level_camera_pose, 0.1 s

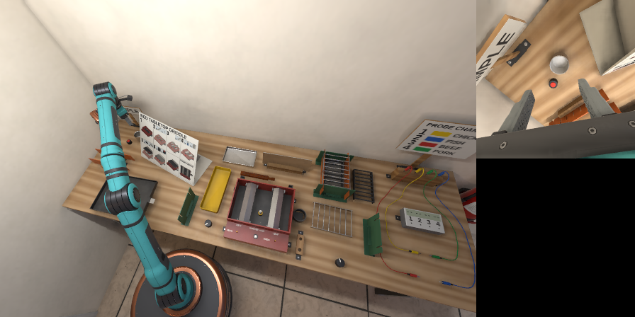R -723 908 841, -6 100 6, 72 8 -69, 67. Base. Camera 1957, -6 86 52, 100 7 0
R319727460494600506572508431067 B500500500

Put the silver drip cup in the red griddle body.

R319743461494600506572508431067
